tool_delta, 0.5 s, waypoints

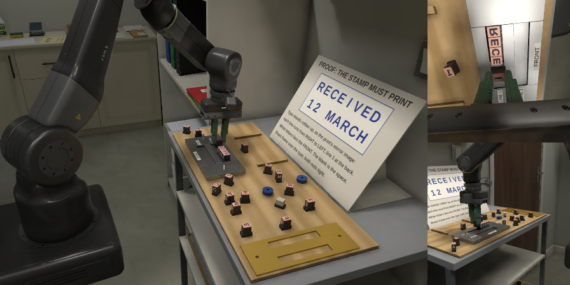R 14 492 972, -7 100 -2, -95 -7 -31, 17. Base. Camera 554, 0 46 89, 100 0 0

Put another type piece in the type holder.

R503496513494500500495 B500500500
